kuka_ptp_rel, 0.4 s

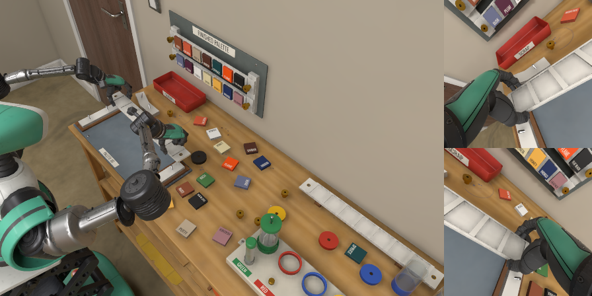R joints 132 34 -114 106 74 -64 77, 578 -68 78, 0 1 -100, 100 0 0, 55, tips 15 13 125, 23 82 125, 6 82 125, -10 43 56, -22 42 51. L joints 117 70 -97 108 72 -65 42, 580 295 78, 0 0 -100, -100 0 0, 55, tips 15 -12 124, 24 -82 125, 7 -82 125, -10 -43 56, -22 -42 51. Torso joints 164. Base. Camera 104 -862 1042, 46 51 -73, 74 -67 -1

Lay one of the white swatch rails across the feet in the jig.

R: PTP_REL {A1 -0.35, A2 -0.05, A3 -0.32, A4 0.06, A5 -0.52, A6 0.34, A7 0.37}
R: GRIP(39.7)
L: PTP_REL {A1 -0.50, A2 -0.15, A3 -0.20, A4 -0.19, A5 -0.41, A6 0.56, A7 0.18}
L: GRIP(39.4)
